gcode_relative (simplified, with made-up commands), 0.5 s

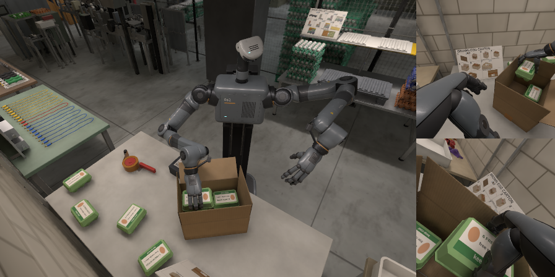R 585 -168 258, 4 1 -100, 97 25 4, 85, tips 17 -11 123, 28 91 125, 6 91 125, -16 90 121. L 479 227 409, -28 -47 -84, -94 32 14, 96, tips 17 13 122, 29 -105 124, 6 -107 125, -18 -107 121. Base. Camera 1116 -15 1154, -72 -12 -68, -14 99 -4

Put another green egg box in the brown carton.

T1 G91 G1 X12.2 Y-2.4 Z-89.3 A0.0 B0.0 C0.0 S70.0
